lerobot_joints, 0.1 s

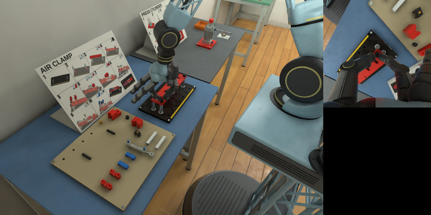R joints 15 30 34 133 -40 27 3, 513 112 962, 0 0 -100, 66 75 0, 6, tips 0 -16 176, 30 124 157, 0 13 178, -30 124 157. Torso joints 584. Camera 109 683 1547, 42 -60 -68, -79 -61 5
{"j1.pos": 15.3, "j2.pos": 30.5, "j3.pos": 33.6, "j4.pos": 132.6, "j5.pos": -39.6, "j6.pos": 26.5, "j7.pos": 2.6, "grip.pos": 4, "thumb_x.pos": 0.0, "thumb_y.pos": -16.2, "thumb_z.pos": 176.0, "index_x.pos": 30.3, "index_y.pos": 124.3, "index_z.pos": 157.0, "middle_x.pos": 0.0, "middle_y.pos": 13.2, "middle_z.pos": 178.1, "ring_x.pos": -30.3, "ring_y.pos": 124.3, "ring_z.pos": 157.0, "t1.pos": 583.8}

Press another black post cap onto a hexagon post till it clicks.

{"j1.pos": 14.6, "j2.pos": 31.0, "j3.pos": 32.8, "j4.pos": 132.6, "j5.pos": -40.2, "j6.pos": 26.0, "j7.pos": 3.2, "grip.pos": 0, "thumb_x.pos": 0.0, "thumb_y.pos": -11.2, "thumb_z.pos": 176.0, "index_x.pos": 30.3, "index_y.pos": 124.4, "index_z.pos": 157.1, "middle_x.pos": 0.0, "middle_y.pos": 8.2, "middle_z.pos": 178.1, "ring_x.pos": -30.3, "ring_y.pos": 124.4, "ring_z.pos": 156.8, "t1.pos": 583.9}
